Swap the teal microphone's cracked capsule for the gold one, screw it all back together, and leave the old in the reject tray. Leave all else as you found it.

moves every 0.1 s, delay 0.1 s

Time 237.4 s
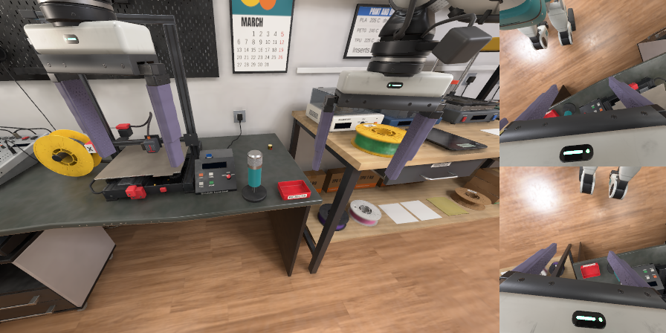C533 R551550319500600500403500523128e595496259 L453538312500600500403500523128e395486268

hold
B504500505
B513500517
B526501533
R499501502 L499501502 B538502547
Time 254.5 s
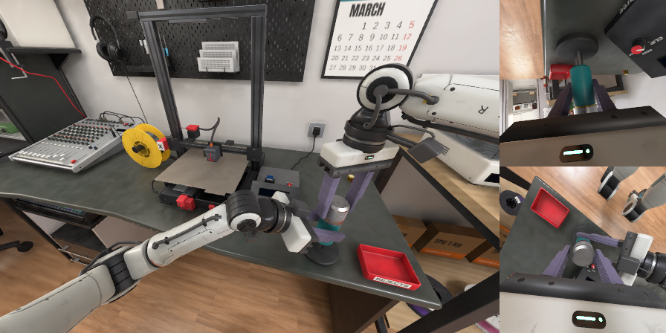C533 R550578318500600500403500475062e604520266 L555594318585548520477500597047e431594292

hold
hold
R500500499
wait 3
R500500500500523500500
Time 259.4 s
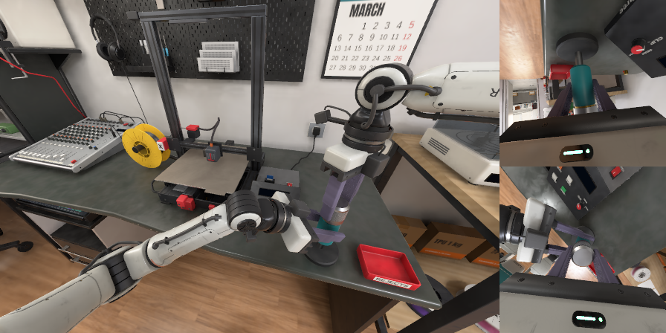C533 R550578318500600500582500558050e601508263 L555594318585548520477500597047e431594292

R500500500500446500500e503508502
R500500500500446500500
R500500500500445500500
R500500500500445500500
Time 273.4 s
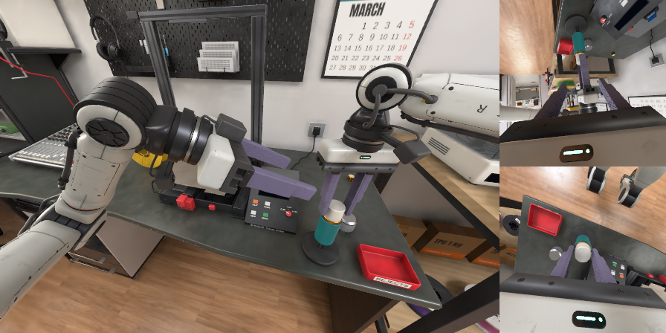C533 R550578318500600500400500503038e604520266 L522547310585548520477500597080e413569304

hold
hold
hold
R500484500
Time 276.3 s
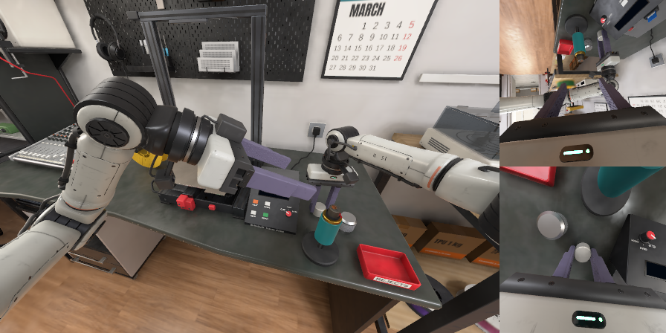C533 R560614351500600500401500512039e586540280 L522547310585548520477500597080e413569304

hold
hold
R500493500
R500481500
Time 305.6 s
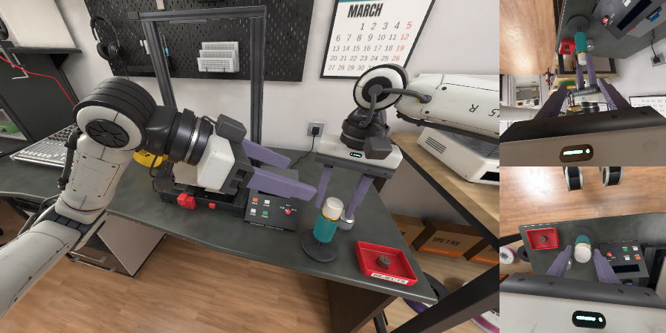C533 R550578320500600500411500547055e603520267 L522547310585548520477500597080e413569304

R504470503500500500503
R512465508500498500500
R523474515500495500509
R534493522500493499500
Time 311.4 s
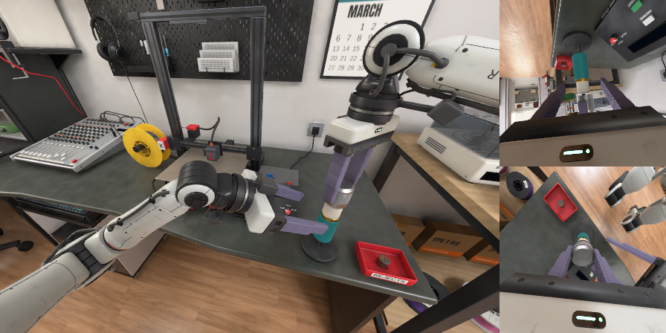C533 R550567320500600500412500453050e601517268 L536577317585548520477500597088e417587295

R501504499 L519516501500500500491
R501510499 L526523504
R500515500 L528527506500500500483
R500518501 L526526506
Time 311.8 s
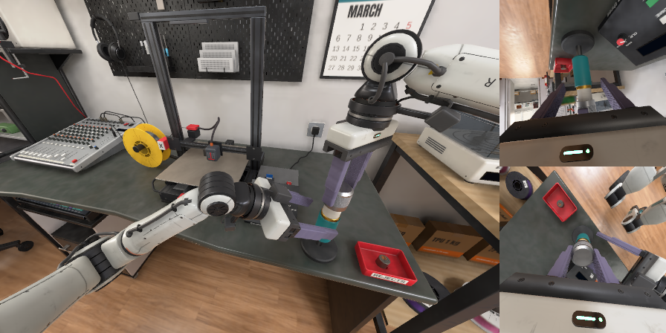C533 R550570320500600500412500453050e602518268 L545585318585548520477500597088e422590295

R500519500 L522521505500499500476
R500515500 L516516503
R500510500 L512512502500500500500
R500505499 L507507502
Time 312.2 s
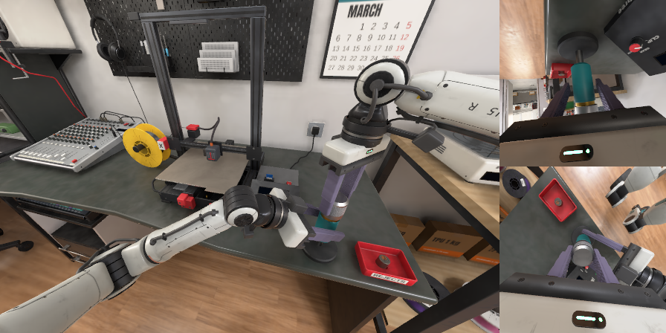C533 R550577320500600500412500453050e603522268 L554594320585548520477500597064e430593293

R501502500
hold
L499500500500500500470
hold
hold
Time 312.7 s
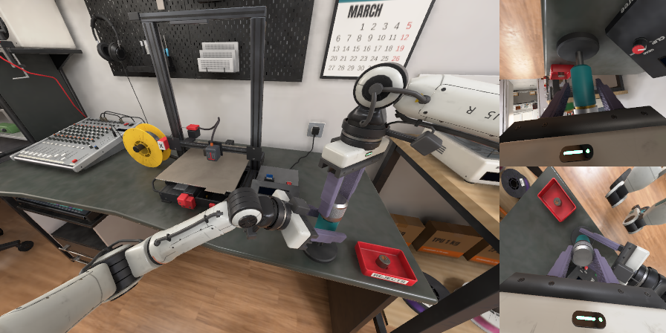C533 R550578320500600500412500452050e603522268 L555595320585548520477500597064e431594293

hold
hold
hold
hold
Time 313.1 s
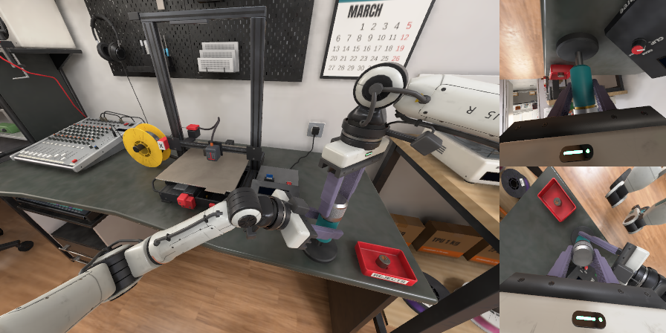C533 R550578320500600500412500452050e603522268 L555595321585548520477500597047e431594293

hold
R501501500500522500500 L500500500
R501501500500544500500 L500500501
R501501500500552500500e499492498
R501501500500552500500
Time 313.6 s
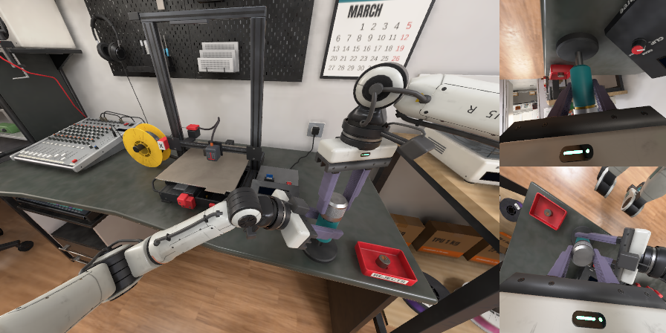C533 R550578320500600500400500493050e603522268 L555595321585548520477500597047e431594293

R500501500500552500500
R500501500500552500500
R500501500500552500500e499492498
R500501500500552500500
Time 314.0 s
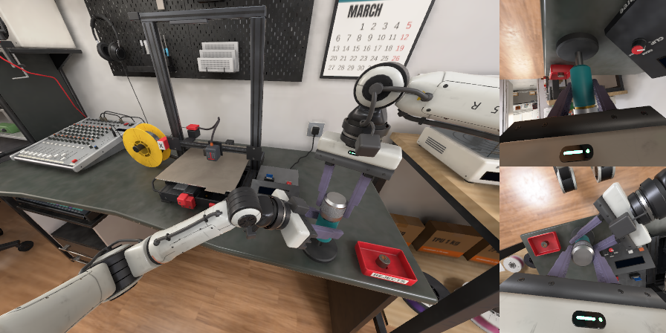C533 R550578320500600500426500567050e603519267 L555595321585548520477500597047e431594293

R500501500500552500500
R500501500499551500500
R500501500499551500500e497491498
R500501500500552500500
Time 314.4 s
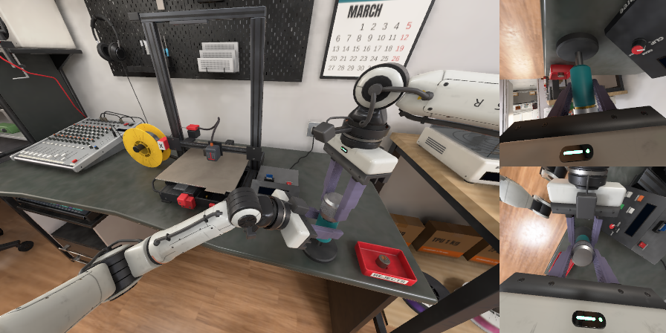C533 R550578320500600500495500600050e602516266 L555595321585548520477500597047e431594293

R500500500499552500500
R500500501499552500500
R500500500500552500500
R500500500500552500500e497490497 L500500501
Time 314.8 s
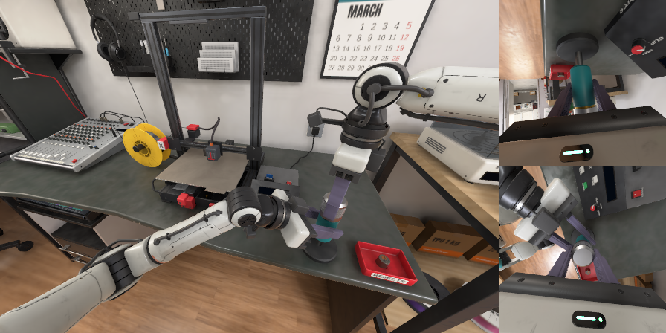C533 R550578320500600500568500573050e601512265 L555595321585548520477500597047e431594293

R500500501500552501500
R500500501499552501500
R500500501500552500500e496490497
R500500500500552500500
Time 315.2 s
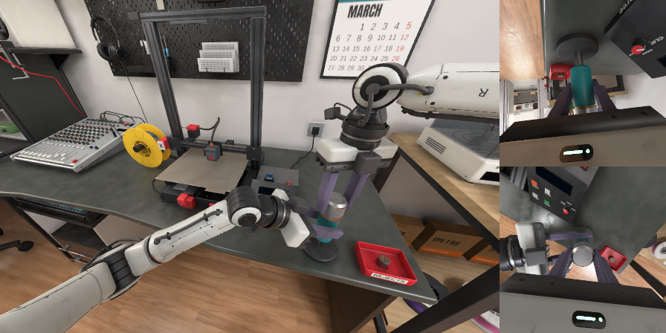C533 R550578320500600500600500502050e600508264 L555595321585548520477500597047e431594293

R500500500500552500500
R500500501500552500500e495489496
R500500501500552500500
R500500501500551500500
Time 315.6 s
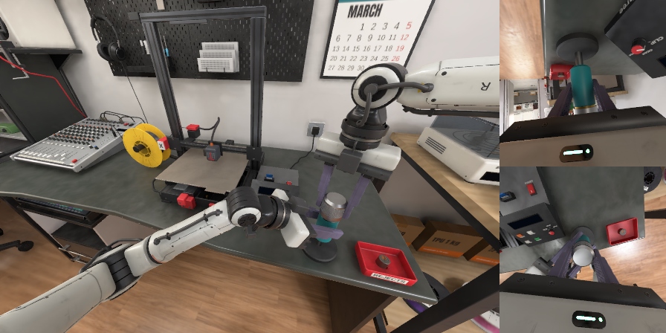C533 R550578320500600500571500430050e598503263 L555595321585548520477500597047e431594293

R500500500500551500500
R500500500500552500500e493487495
R500500500500552500500
R500500500500548500512
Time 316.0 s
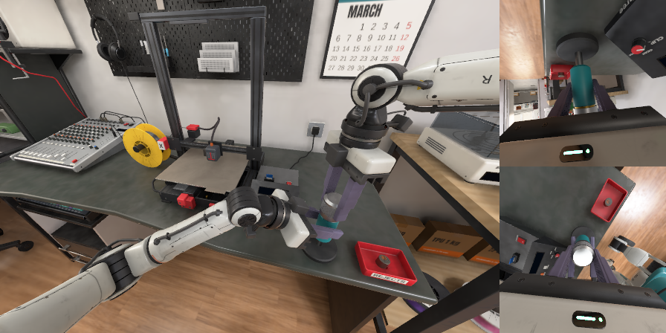C533 R550578320500600500500500400050e595499261 L555595321585548520477500597047e431594293

R501500500500530500500
hold
hold
R500500500500496500500
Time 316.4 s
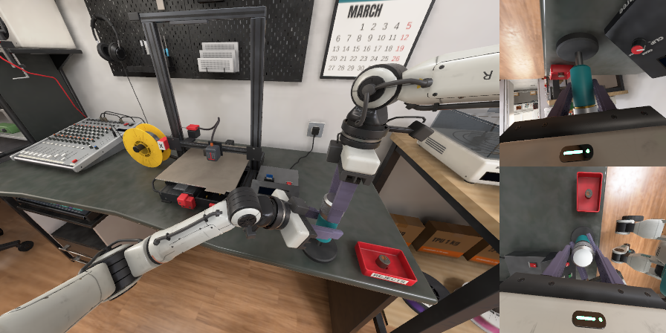C533 R550578320500600500464500407062e593496260 L555595321585548520477500597047e430594293

R499500500500479500500
R500500500500459501500
R500500500500451501500
R500500501501450500500e506509503
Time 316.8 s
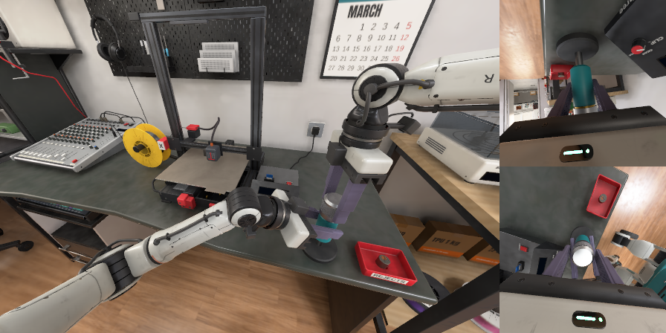C533 R550578320499600500506500400062e595498261 L555595321585548520477500597047e430594293

R500500501501450500500
R500501500500449500500
R500501500500449500500
R500500500500450500500
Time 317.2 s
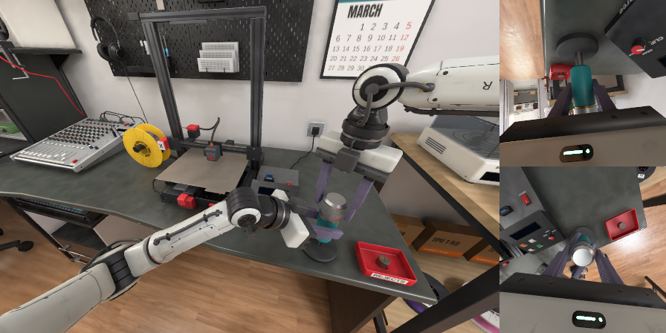C533 R550578320500600500574500433062e598503262 L555595321585548520477500597047e430594293

R500500500500450500500e504508502
R500500500500450500500
R500500500500450500500
R500501500500450500500
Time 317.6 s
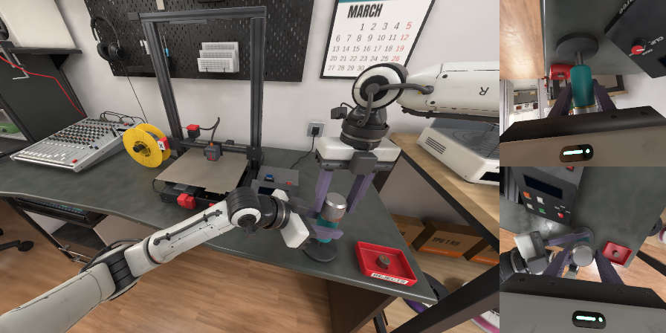C533 R550578320500600500600500503062e599507264 L555595321585548520477500597047e430594293

R500501500500449500500
R500500500500449501500e503507501
R500500501500450501500
R500500501501450500500
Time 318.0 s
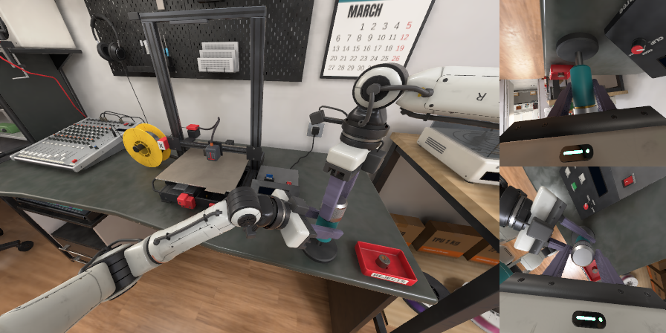C533 R550578320500600500569501573062e601511265 L555595321585548520477500597047e430594293

R500501500500450500500
R500500500500450500500
R500500500500449500500e501505502
R500500500500449500500
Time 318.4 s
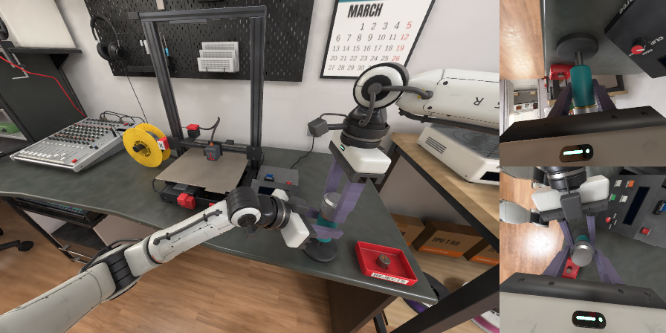C533 R550578320500600500499500600062e602515266 L555595321585548520477500597047e430594293

R500500500500450500500
R500501500500450500500
R500500500500450500500
R500500500500453500500e500503501
